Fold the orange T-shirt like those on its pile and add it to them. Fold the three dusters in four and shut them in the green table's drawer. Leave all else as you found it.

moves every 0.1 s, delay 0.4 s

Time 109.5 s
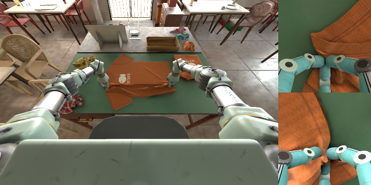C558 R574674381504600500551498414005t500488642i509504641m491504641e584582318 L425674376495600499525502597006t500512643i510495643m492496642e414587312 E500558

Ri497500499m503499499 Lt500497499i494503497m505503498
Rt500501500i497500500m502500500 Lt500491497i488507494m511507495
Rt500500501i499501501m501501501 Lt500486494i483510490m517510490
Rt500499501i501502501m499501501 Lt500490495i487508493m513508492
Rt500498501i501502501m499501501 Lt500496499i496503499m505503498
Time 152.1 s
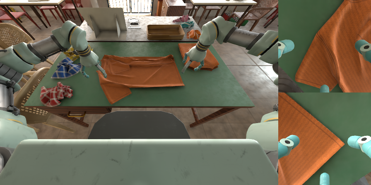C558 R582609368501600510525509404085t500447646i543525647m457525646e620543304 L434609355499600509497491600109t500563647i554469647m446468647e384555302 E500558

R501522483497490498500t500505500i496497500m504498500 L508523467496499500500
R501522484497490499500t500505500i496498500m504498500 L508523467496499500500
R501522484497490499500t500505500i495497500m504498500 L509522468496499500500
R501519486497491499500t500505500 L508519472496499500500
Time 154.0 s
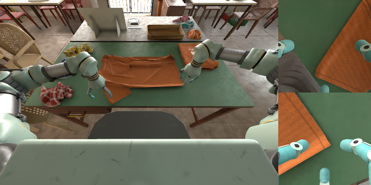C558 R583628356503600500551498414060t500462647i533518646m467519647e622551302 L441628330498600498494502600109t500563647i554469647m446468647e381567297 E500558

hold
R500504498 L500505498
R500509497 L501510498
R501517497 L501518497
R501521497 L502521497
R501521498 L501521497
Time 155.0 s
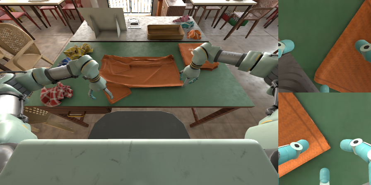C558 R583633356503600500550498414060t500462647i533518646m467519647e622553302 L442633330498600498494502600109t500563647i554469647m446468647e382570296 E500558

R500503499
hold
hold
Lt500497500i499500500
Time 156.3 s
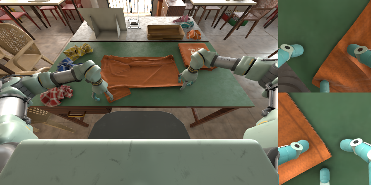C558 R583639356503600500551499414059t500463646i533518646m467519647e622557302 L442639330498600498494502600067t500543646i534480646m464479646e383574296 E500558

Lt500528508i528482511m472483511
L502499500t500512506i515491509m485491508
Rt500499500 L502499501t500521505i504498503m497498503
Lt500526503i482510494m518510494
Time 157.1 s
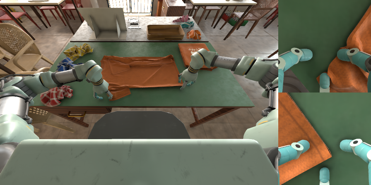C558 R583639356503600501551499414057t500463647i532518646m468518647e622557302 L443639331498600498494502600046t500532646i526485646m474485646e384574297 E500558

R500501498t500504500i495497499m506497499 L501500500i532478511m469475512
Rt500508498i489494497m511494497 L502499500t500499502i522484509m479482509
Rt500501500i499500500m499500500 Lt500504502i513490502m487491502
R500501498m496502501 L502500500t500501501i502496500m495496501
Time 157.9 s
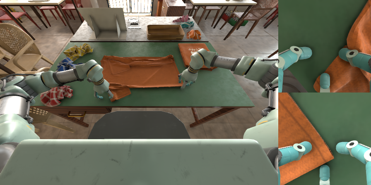C558 R583639356503600500551499414044t500468645i525515645m475515645e622557302 L444639331498600498494502600051t500534646i530485647m472484646e384574298 E500558

Rt500505499i493496498m507496498 L502500500t500478491i472516487m527515487
Rt500512497i485491495m516491495 L502500500t500474489i470517483m530517483
Rt500521492i475486488m526485487 Lt500508504i510494505m490494505
Rt500522491i475486487m526485486 L501499500t500515508i518490511m482489511
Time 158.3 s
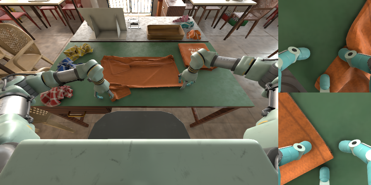C558 R583639356503600500550499414052t500467646i530518647m470517647e622557302 L445639332498600498494502600051t500533646i530483646m471484646e385574298 E500558

R499499498t500497502i503502503m497502503 L501498500
Rt500498503i501501504m499501504 L501499500t500505502i505496503m494496503
Rt500501501i497499501m503499501 L501500501t500501500m498499501
R498499500t500506499m507496498 Lt500533503i487507495m511506496
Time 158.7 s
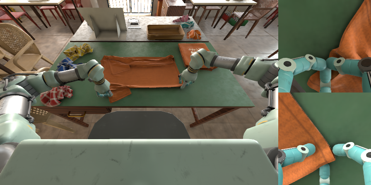C558 R583639356503600500551499414023t500478643i517510642m484509642e622557302 L445639332498600498494502600002t500512639i507497637m493498637e385574298 E500558

R498499500t500505500i495497500m505497500 L501500501t500500497i456526480m542524481
R498499500i499500502m501500502 L501500501t500486491i447531466m552530467
R498499500t500499502i501501502m499501502 L501502501t500473487
R497499500t500495503i504503503m495504503 Lt500484492i464513471m536513472
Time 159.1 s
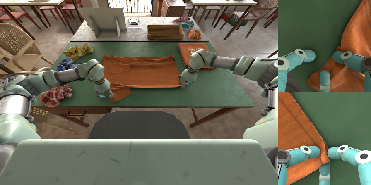C558 R583639355503600500550498414011t500484643i511506642m490506642e621557302 L445639332498600498494502600033t500524646i523487647m479488646e385574299 E500558

Rt500493503i507504503m492505503 L501499500t500498505i512482503m487482503
R498499499t500495503i504502503m496503503 L501499500t500494505i511483503m489483503
R498500499i502501502m497501502 L501499501t500496504m488483502
R497500500t500501500i495497498m505497498 L501499501t500503502i504493502m495491502
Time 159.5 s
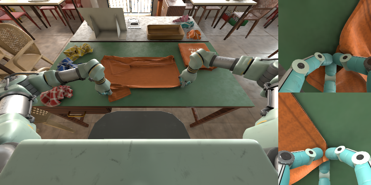C558 R582639356503600500550498414005t500488643i509505643m492504643e621557302 L446639333498600498494502600013t500521641i505510644m496510643e386574299 E500558

Rt500512495i481489489m518489489 Lt500498501m500496501
R497501500t500521488i471484478m528484479 L501500500t500494497i488505494m511504495
R498500499t500524484i470483473m529483474 L501500501t500483492i476513484m523513486
R497499499t500523484m529484474 Lt500475484i467519471m532519473
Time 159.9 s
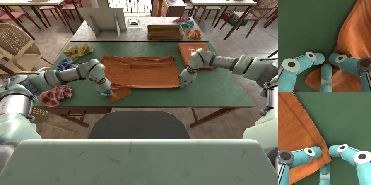C558 R582639356503600500550498414016t500485645i515508647m486508646e621557303 L446639334498600498494502600013t500517646i513496646m488496646e386574300 E500558

L501499500t500478485i471515473m529516474
R497499499 L501499500t500481488i473513477m526513478
R497499500t500522485 L501499501t500504504i502497504m497497505
Lm498497505
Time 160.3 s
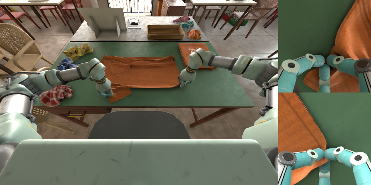C558 R581640356503600500550498414001t500491643i507504643m493504643e620557303 L447639334498600498494502600000t500510643i506498643m494497643e387574300 E500558

Lt500502504i500498504m499498504
Lt500499502i497500501m502500501
Lt500497501i496501500m503501501
L500501499t500496500i494503499m504502500
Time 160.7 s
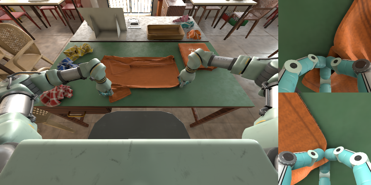C558 R580640356503600500551498414001t500491643i507504643m493504643e620557304 L447639334498600498494502600000t500510644i506498644m494498644e387574301 E500558

Lt500495500i494503499m505503500
Lt500495500i493503499m506503500
Lt500494499i493503498m505503499
Lt500493499
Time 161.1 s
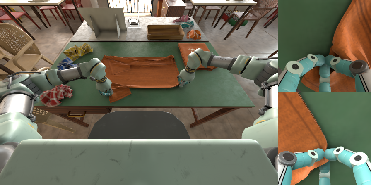C558 R580640356503600500550498414001t500491643i507504643m493504643e619557304 L447639335498600498494502600000t500509646i507496648m494497647e387574301 E500558

R499499500 Lt500485492i479511487m518511488
Lt500474483i466519472m532519473
R499499500 Lt500466473i457524456m540524457
Lt500467474
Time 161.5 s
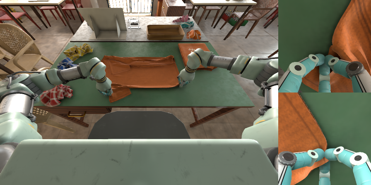C558 R580640356503600500550498414001t500491643i507504643m493504643e619558304 L447638335498600498494502600000t500507649i507496650m495497649e387574301 E500558

hold
Lt500468475m539524458
hold
L499502498
L499500498
L499497498t500471478i462522462m536522463
R499499499 L499493498t500484489i476513480m522514481
L499490499t500499497i495502494m503503495
L500488499t500509499i507496497m491496498
L500488499t500505500i503498498m495498499
L500490499t500509500i507495499m491496499
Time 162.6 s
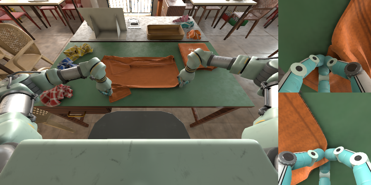C558 R580640357503600500550498414001t500491643i507504643m493504643e619557304 L447638335498600498494502600000t500505647i506497649m496496649e387574301 E500558

L499492499m494497500
L499494500t500508500i507496500m493496500
L499494500t500506500i506497500m494497500
L499494500t500506500i505497500m495497500
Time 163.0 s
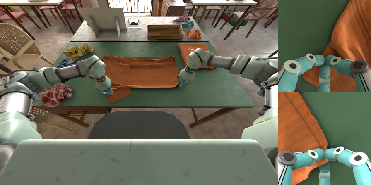C558 R580640356503600500550498414001t500491643i507504643m493504643e619557304 L447635335498600498494502600005t500511646i509495646m491494646e387572301 E500558

L499494500t500506500i506496500m494497500
L499494500
L498495500t500505500i505497500m495497500
L498495500
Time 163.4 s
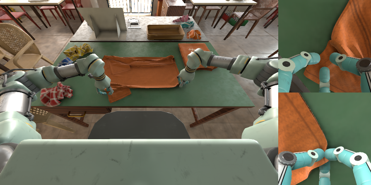C558 R580640356503600500550498414001t500491643i507504643m493504643e619557304 L447633335498600498494502600021t500519647i516491646m484491646e387571301 E500558

L498495500t500505500i505497500m495497500
L498495501
L497495501t500505500i505497500m495497500
L497496501t500504500
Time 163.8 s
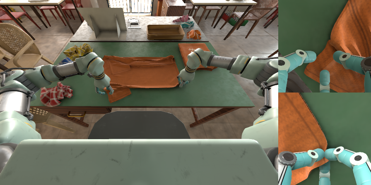C558 R580640356503600500550498414001t500491643i507504643m493504643e619557304 L447632335498600498494502600034t500525646i522487646m478488646e387570301 E500558

L497496501t500505500i505498500m495497500
L497496501t500504500
L497496502t500505500i505497500m495497500
L496496502
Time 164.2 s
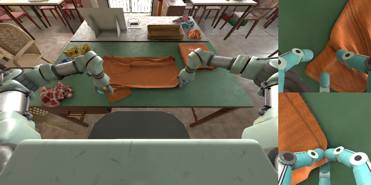C558 R580640356503600500550498414001t500491643i507504643m493504643e619557304 L446631335498600498494502600045t500530646i526485646m474485646e386569301 E500558

L496496502t500505500i505497500m496497500
L496496502m497498500
L496497502t500505500i504497500m495497500
L496497502t500504500
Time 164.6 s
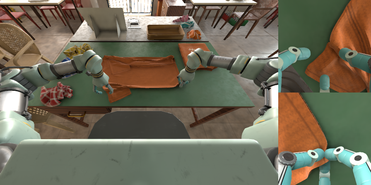C558 R580640356503600500550498414001t500491643i507504643m493504643e619557304 L445630336498600498494502600056t500536647i531482646m469482646e386568301 E500558

L495498503t500505500i505497500m495497500
L495498503t500504500
L495498503t500505500i505498500m495498500
L495498502t500504500
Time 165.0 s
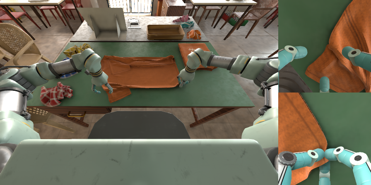C558 R580640356503600500550498414001t500491643i507504643m493504643e619557304 L444629337498600498494502600066t500541647i536479646m465479646e385568301 E500558

L495498502t500504500i503498500m497498500
L496498502
Lm499499500
hold
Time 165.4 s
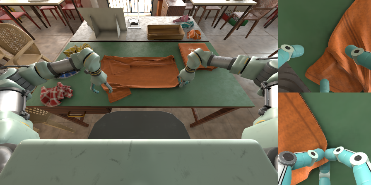C558 R580640356503600500550498414001t500491643i507504643m493504643e619557304 L442629338498600498494502600077t500546646i540477646m460477646e385567301 E500558

L499499499
hold
hold
L500499499
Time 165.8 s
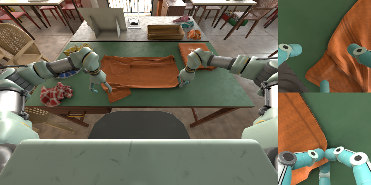C558 R580640356503600500550498414001t500491643i507504643m493504643e619557304 L441628339498600498494502600083t500550646i543475646m457475646e384567300 E500558

hold
L500502501500503500500
L499506502500506501500t500499500i499501500m501501500
L499512504500512501500e505508503
L499515505500516501500
L499517505500519500500t500495500i494504500m506503500
L499515504501519500500t500499500i499500500m501500500
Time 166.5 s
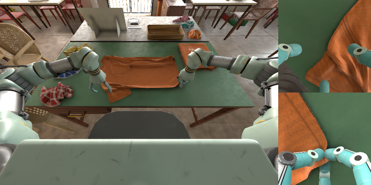C558 R580640356503600500550498414001t500491643i507504643m493504643e619557304 L441629339498600498495502600084t500550646i543475646m457475646e384567300 E500558

L499513503501515500500
L500511501501510500500
L500509500500506500500
L500508499
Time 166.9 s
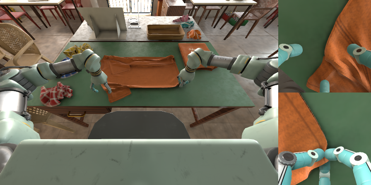C558 R580639356503600500550498414001t500491643i507504643m493504643e619557304 L440633341497600498510502599080t500549647i541476646m458476646e385568301 E500558

L500505499
L500503499
hold
hold
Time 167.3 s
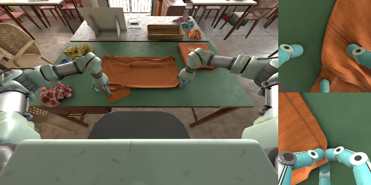C558 R580639356503600500550498414001t500491643i507504643m493504643e619557304 L440637342496600499524502597079t500548646i541476646m459476646e386570301 E500558

L500501499t500495500i494504500m505504500
L501501499t500485498i482511497m518511497
L502501499t500473493i468519489m532519489
L503501499t500465488i461523480m540523480
L503500499t500474491i473515487m527516487
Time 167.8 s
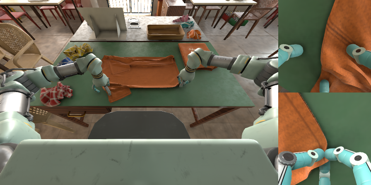C558 R580639357503600500550498414001t500491643i507504643m493504643e619557304 L440638342497600499525502597079t500548646i541476646m459476646e386571301 E500558

L503499500t500488497i489506496m511507496
L503499500t500503503i501497504m499498504
L503499500t500511506i511492508m489492508
L503499500t500519506i522485510m478486510
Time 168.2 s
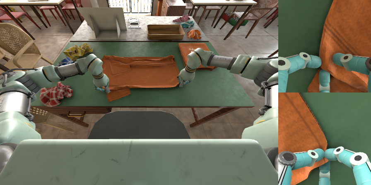C558 R580639356503600500550498414001t500491643i507504643m493504643e619557304 L441639342497600499525502597007t500517638i508496635m492496634e387571301 E500558

Lt500541507i519488508m481488508
L502499500t500538504
L503500499i503498501m496497502
Lt500514500
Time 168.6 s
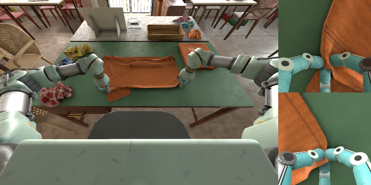C558 R580639356503600500550498414001t500491643i507504643m493504643e619557304 L442639343496600499525502597016t500520642i513493641m487493640e387571302 E500558

L502502500t500501499i497502500m503501500
L502502500t500493499
Lt500490500i496502500m503502501
L502501499t500488500i497502500
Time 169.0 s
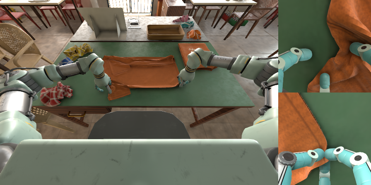C558 R580639357503600500550498414001t500491643i507504643m493504643e619557304 L443638343497600500525501597063t500556647i528484646m473485646e388571303 E500558

L501501499t500488500i496502500m502502501
L501502499t500488500i497502500m502502500
L501502499t500488500
Lt500488500
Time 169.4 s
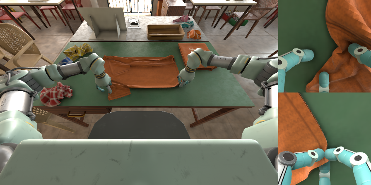C558 R580639357503600500550498414001t500491643i507504643m493504643e619557304 L444638343497600499525501597054t500550646i525486646m477485646e388571303 E500558

Lt500488500
Lt500496499i493504498m505504498
Lt500485494i477513488m521513489
L500501498t500475487i466520476m534520477
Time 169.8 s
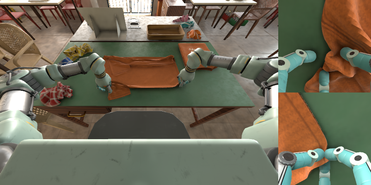C558 R580639357503600500550498414001t500491643i507504643m493504643e619557304 L444638344497600500525501597039t500534646i521488646m479487646e389571303 E500558

Lt500473486i468518474m532519475
L501499499t500482491i476512482m525513482
L501499500
L501499500t500483491i475510482m525511482
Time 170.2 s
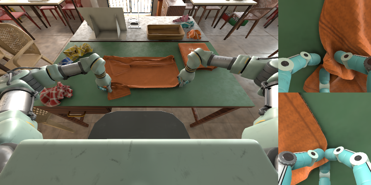C558 R580639356503600500550498414001t500491643i507504643m493504643e619557304 L444639343497600499525502597013t500522643i509495641m490494641e389571303 E500558

Lt500481489i473511479m526512479
L501499499t500480489i472511479m527512479
Lt500480488m528512478
L501499499t500479487i472512477
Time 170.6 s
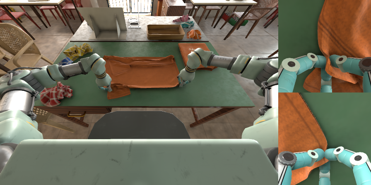C558 R580639356503600500550498414001t500491643i507504643m493504643e619557304 L444639343496600499525502597003t500516642i507501640m493500640e389571303 E500558

Li471512476m529513476
hold
hold
hold
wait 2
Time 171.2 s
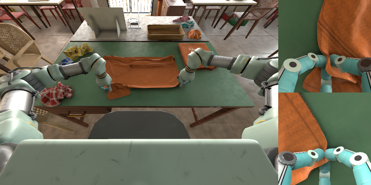C558 R580639356503600500550498414001t500491643i507504643m493504643e619557304 L445639343496600499525502597003t500515643i507501642m493500641e390571304 E500558

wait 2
R500496499 L500495500
R500492500 L500490501
R500486501 L499484503t500478487
R500482502 L499479504
R501481503 L498476506
R501482504 L498476508i470512475
R501483506 L498477510
R500484506 L498477512i470513475
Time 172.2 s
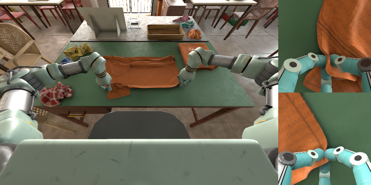C558 R580638357503600500551498414001t500491643i507504643m493504643e619556304 L445637344496600499525502597003t500515643i507501642m493500641e390570304 E500558

R500486507 L497478514t500478486
R500487508 L496479515m529514475
R500489507 L496482513
R500492506 L497486511
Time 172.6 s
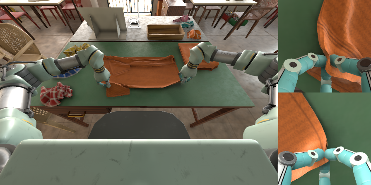C558 R580632358503600500550498414001t500491643i507504643m493504643e620553304 L444630347496600499525502597003t500515643i507501642m493499642e390566305 E500558

hold
L499495503
hold
hold
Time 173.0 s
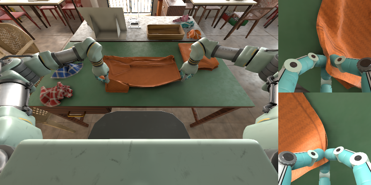C558 R580628361503600500550498414001t500491643i507504643m493504643e618551305 L443623351496600499525502597003t500515643i507501642m493499642e391561307 E500558

hold
hold
hold
hold
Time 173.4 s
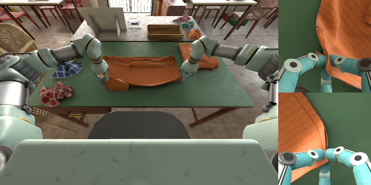C558 R580627362503600500550498414001t500491643i507504643m493504643e618551306 L443621353496600499525502597003t500515643i507501642m493499642e391560308 E500558

hold
B501500500
B508500500
B520501499
B531502498
B535502498
B533502499
B524502499
L500495493 B511501499
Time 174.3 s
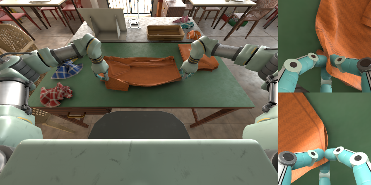C558 R580626363503600500550499414001t500491643i507504643m493504643e618551308 L443621355496600500525501597003t500515643i507501642m493499642e391560310 E500558

hold
hold
hold
hold
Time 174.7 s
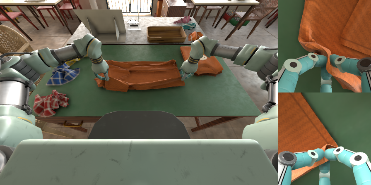C558 R580628361503600499550497414001t500491643i507504643m493504643e618551303 L443622352496600498525503597003t500515643i507501642m493499642e391560305 E500558

hold
hold
hold
hold
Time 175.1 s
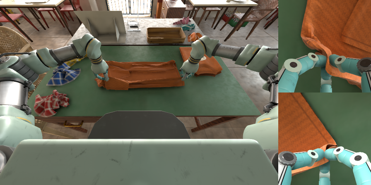C558 R580626362503600500550499414001t500491643i507504643m493504643e618551307 L443620354496600500525501597003t500515643i507501642m493499642e391560309 E500558

hold
hold
hold
R499499500
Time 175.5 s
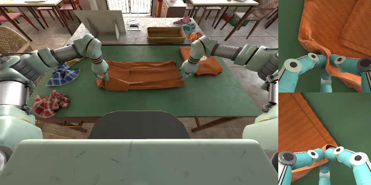C558 R580627362503600499550498414001t500491643i507504643m493504643e618551305 L443622353496600499525502597003t500515643i507501642m493499642e391560307 E500558

hold
R500498498
hold
L499498499
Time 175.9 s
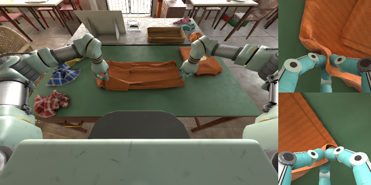C558 R580627362503600500550498414001t500491643i507504643m493504643e618551306 L443621353496600499525502597003t500515643i507501642m493499642e391560308 E500558

R501497501500501500500 L499497503
R501496504500502501500 L497495509500499499500
R502495507500503501500 L496493516501498499500
R503495509501504502500 L495492521501497498500
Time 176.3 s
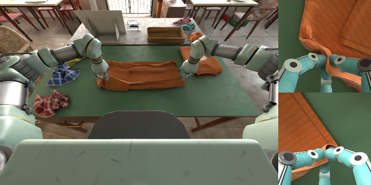C558 R580627362503600500550498414001t500491643i507504643m493504643e618551306 L443621353496600499525502597003t500515643i507501642m493499642e391560308 E500558

R504495510501504502500 L495493524501496498500
R504496511501504502500 L495495525501496498500
R503497512500504501500 L495497524501497498500
R501499512500503501500 L496499524
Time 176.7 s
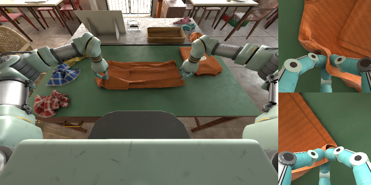C558 R581626363502600499549498413001t500491643i507504643m493504643e618551306 L442620356497600499524502597003t500515643i507501642m493499642e392559308 E500558

R500501512 L497503523
R501503512 L497506522
R501505512 L497510522
R501507512 L497514521
